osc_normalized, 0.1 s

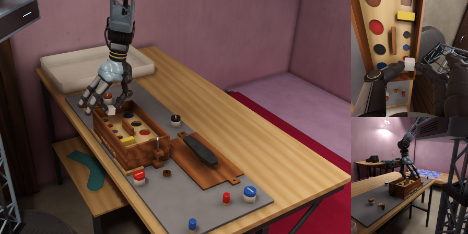R 415 203 173, -15 -13 -98, -71 -68 20, 23, tips 0 -24 175, 30 98 175, 0 22 178, -30 103 173. Camera 889 -1025 891, -16 85 -51, 98 20 2

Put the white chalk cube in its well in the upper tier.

[0.116, -0.102, 0.000, -0.027, 0.020, 0.002, 0.90, 0.000, 0.000, 0.000, 0.000, -0.012, 0.006, 0.000, 0.000, 0.000, 0.000, 0.007, -0.007]
